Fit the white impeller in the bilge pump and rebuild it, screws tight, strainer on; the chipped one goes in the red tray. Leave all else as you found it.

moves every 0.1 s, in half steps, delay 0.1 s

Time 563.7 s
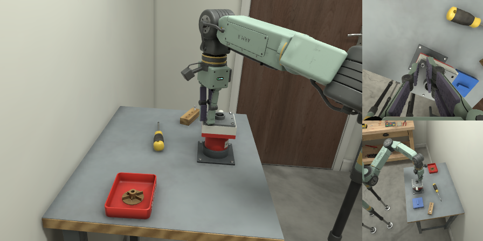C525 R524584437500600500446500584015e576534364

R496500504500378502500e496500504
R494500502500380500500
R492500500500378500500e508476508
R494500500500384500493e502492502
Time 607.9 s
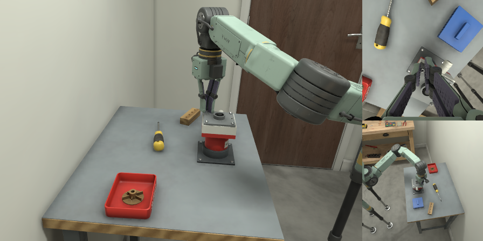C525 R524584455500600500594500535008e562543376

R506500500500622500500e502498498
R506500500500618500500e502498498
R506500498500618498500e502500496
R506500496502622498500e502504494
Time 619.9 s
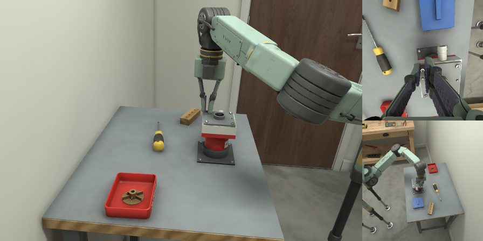C525 R525584455500600500595500469008e562543375

R504500498500618500500e502498496
R504500496502622500500e504496496
R502500496502620498500e504500494
R500502494500622498500e502504496
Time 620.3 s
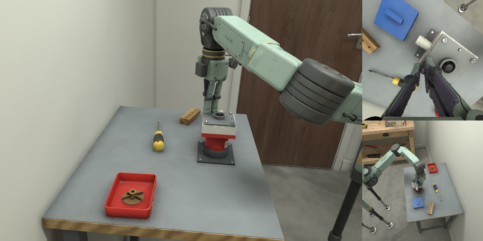C525 R526584454500600500527500404008e563542374

R498502494500622500500e504498496
R498502496502614500500
R498502498502570500500
R500502500500528500507
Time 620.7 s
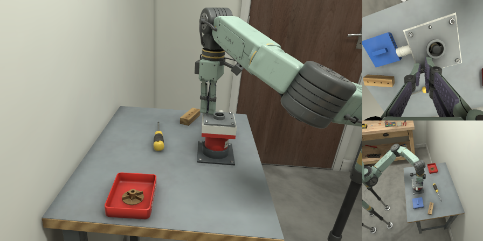C525 R526584453500600500454501411008e563544373

hold
R500500500
hold
hold
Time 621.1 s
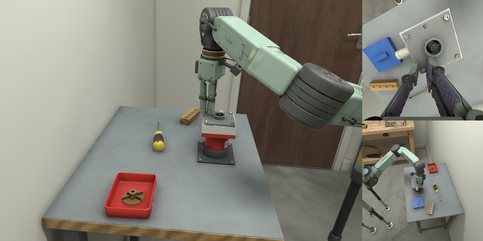C525 R526584453500600500452500413015e563544374

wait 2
R500500500
hold
Re502502502
R500498500e504508504
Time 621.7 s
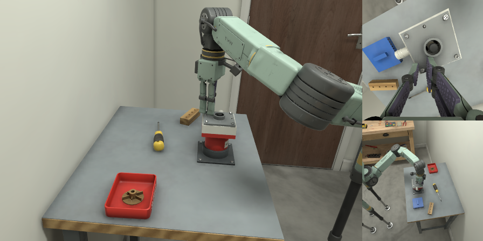C525 R526584453500600500452500412015e563544374

Re502514506
Re502516506
Re502518508
Re502520508
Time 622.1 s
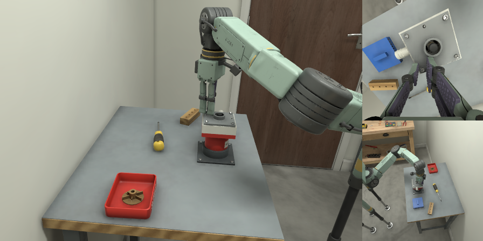C525 R526584453500600500452500412016e564548375

Re502518508
Re504518508
Re504520510
R500502500e502522510
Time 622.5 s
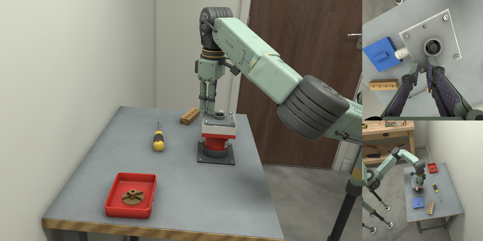C525 R526584453500600500452500412016e564552377

Re502518508
Re502512506
Re502508504
R500502500
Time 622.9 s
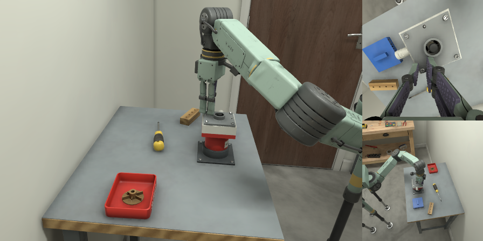C525 R526584453500600500452500412015e565555378

R500502500
hold
hold
R500480500
R498460500500492500539
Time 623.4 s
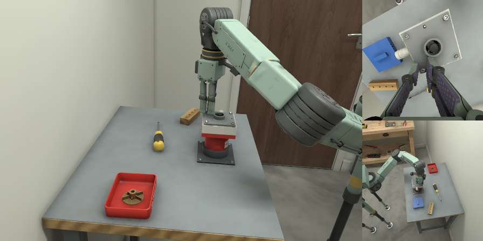C525 R526584453500600500452500412015e565555378

R488460500500462502500
R478474502500432502500
R472488502500412502500
R470498500500402504500
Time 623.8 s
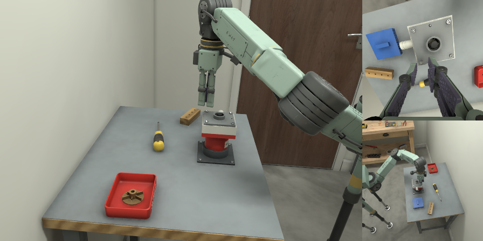C525 R523577453500600500485500401031e567548382

R468502500498400504500e506480514
R468502500498400504500e498490518
R468504502498400504500e498488520
R470502500498400504500e490498522
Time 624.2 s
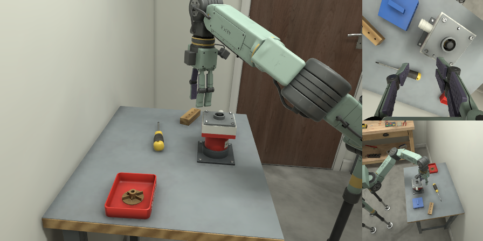C525 R516577453498600498556499417055e567544386

R470502500498398504500e486500526
R468504500496398502500
R470504500496396502500e490496530
R474508502496400502500e484508524
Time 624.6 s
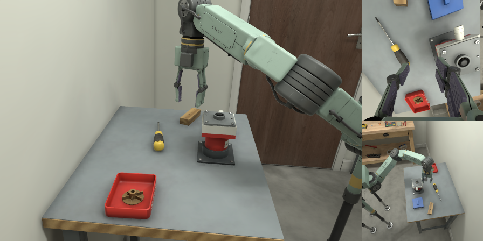C525 R510577453500600494595499470054e565544390

R476516500496402500500
R478520500496400500500
R480524500498398500500
R480526502498398498500
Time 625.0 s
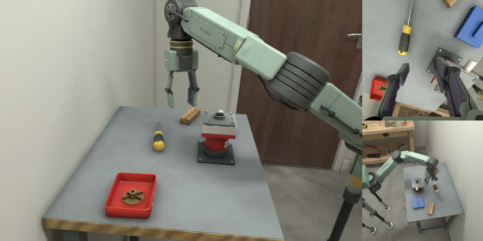C525 R505580453505600493591499542054e563544396

R482524502498398498500
R482524502498398498500e488518506
R482524500498400498500e488522500
R480526500498400498500
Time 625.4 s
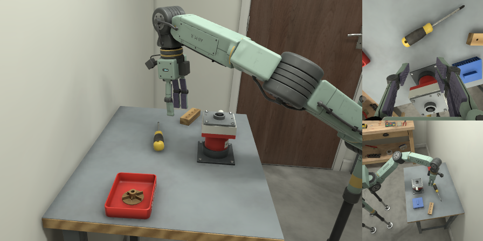C525 R501585453510599497536499593054e561546398

R480524502498398498500
R480524502500398498500e494520486
R480524502502398498500e496520478
R480526500504398498500e496524472
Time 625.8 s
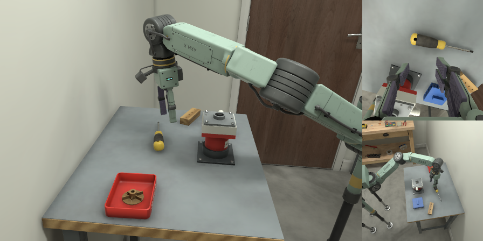C525 R496591454512599505463500593054e559549397

R480524502504398498500e498522472
R480524502504398498500e496526472
R480522500502404498500e500522474
R484520500502416498500e498522478
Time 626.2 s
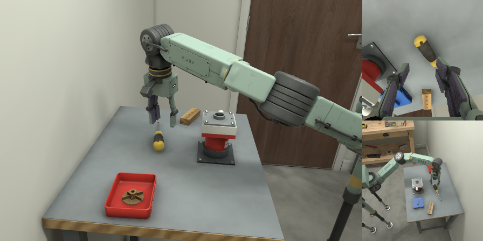C525 R492597454505599515406499534054e559555390

R488516500502436498500
R492510502502458500500
R496504500500478500500
hold
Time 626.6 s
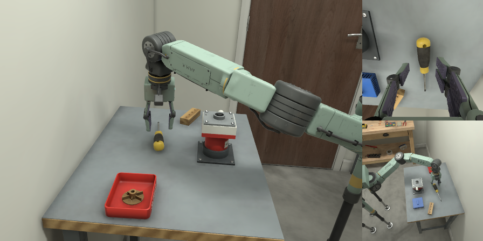C525 R489600454499598517400500492054e559556388

hold
R500500500
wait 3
R498516500
R498534502
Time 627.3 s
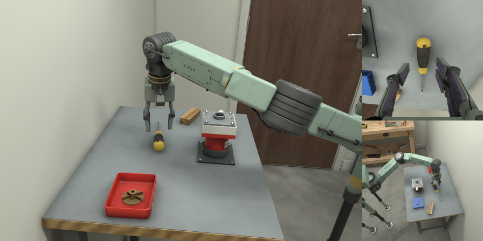C525 R489600454499599517400500491054e559557388

R498548502
R498550500
R500544498
R500536500
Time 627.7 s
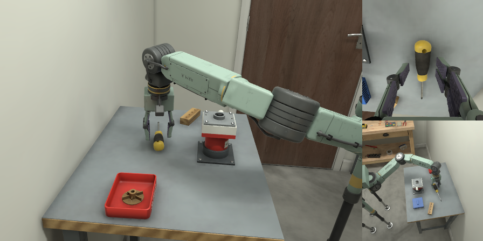C525 R489608454499599517400500492055e558560387

R500520500
hold
hold
hold
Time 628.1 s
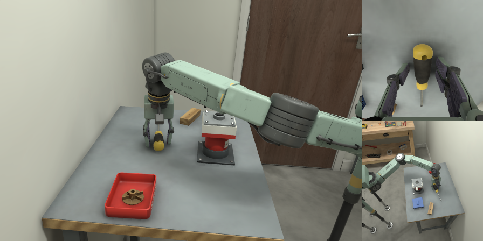C525 R489613454499599517400500492055e558562385

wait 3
R500500500500500500460
R500500500500500500460
R500500500500500500460
R500500500500500500460
R500500500500500500460
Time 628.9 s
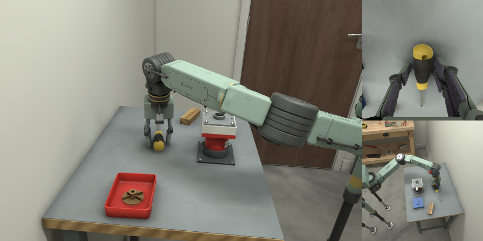C525 R489613454499599517400500492044e558562385

R500500500500500500464
hold
hold
hold
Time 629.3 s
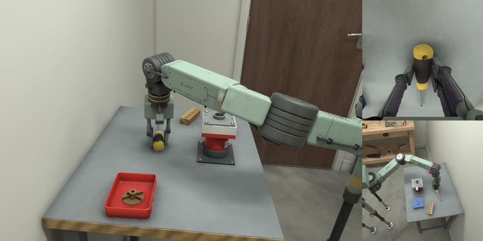C525 R489613454499599517400500492033e558562385

hold
hold
hold
R500478500
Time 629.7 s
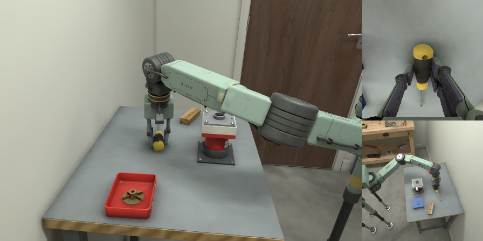C525 R489613454499599517400500492032e558562385

R500454502
R502428512502510506500
R502422526502522512500
R505446546502542520500e496496514
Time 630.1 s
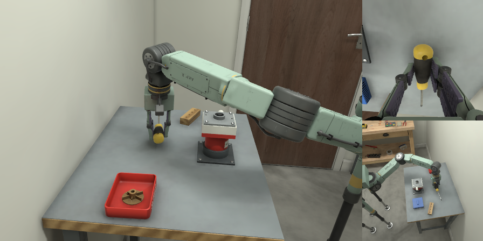C525 R489605455498598518400499494032e559558387

R509478566500558528500e488522508
R509494572500564534500e490522502
R513486576501566536500
R517478572503562538500
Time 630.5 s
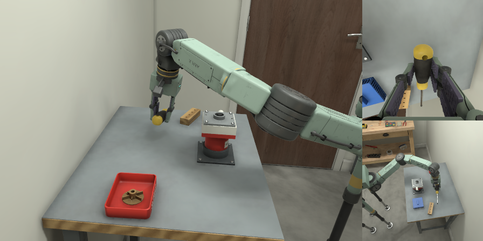C525 R490597469484596521410477537032e557559390

R521474574503564540500
R523468570501562540500
R525462570499560542500
R529456570499558546500
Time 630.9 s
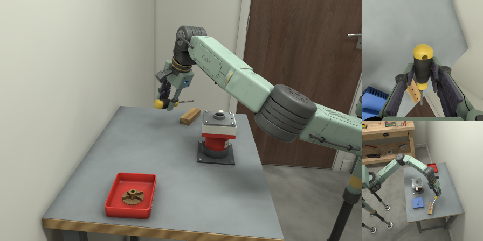C525 R495591485469589533447455572032e558559389

R533452568501558548500
R539446563501556548500
R543442559501554548500
R547436557499552552500
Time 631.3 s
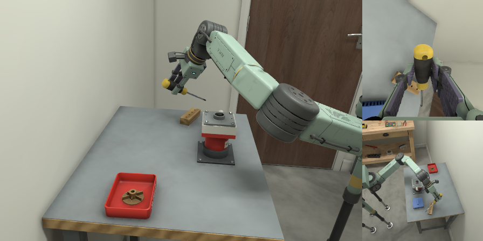C525 R501581498457577547492445583032e558559388

R549434553499548554500
R555428547501548558500
R561426543501546558500
R566424535501542560500e506506484
